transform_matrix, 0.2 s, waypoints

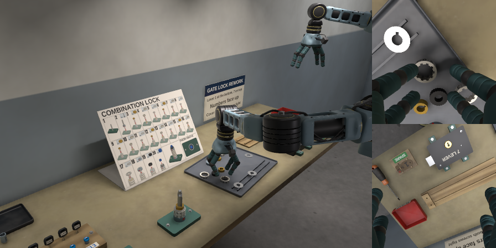R 471 -198 379, 0 0 -100, 45 90 0, 112, tips 19 -66 131, 19 66 131, -19 66 131, -19 -66 131. L 472 360 55, 0 1 -100, 53 85 1, 34, tips 19 25 131, 19 -25 131, -19 -25 131, -19 25 131. Base. Camera -143 1153 660, 66 -64 -39, -69 -72 2
right matrix: -0.895 0.445 -0.002 0.471 0.445 0.895 -0.003 -0.198 0.001 -0.003 -1.000 0.379; gripper: 0.112; thumb: 0.019 -0.066 0.131; index: 0.019 0.066 0.131; middle: -0.019 0.066 0.131; ring: -0.019 -0.066 0.131
left matrix: -0.848 0.531 0.002 0.472 0.531 0.848 0.006 0.360 0.002 0.006 -1.000 0.055; gripper: 0.034; thumb: 0.019 0.025 0.131; index: 0.019 -0.025 0.131; middle: -0.019 -0.025 0.131; ring: -0.019 0.025 0.131
base: 0.000 0.000 0.000

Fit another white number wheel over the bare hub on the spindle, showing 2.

right matrix: -0.896 0.445 -0.002 0.471 0.445 0.896 -0.002 -0.198 0.001 -0.003 -1.000 0.379
left matrix: -0.851 0.525 0.001 0.474 0.525 0.851 -0.004 0.343 -0.003 -0.003 -1.000 0.045; index: 0.019 -0.026 0.131
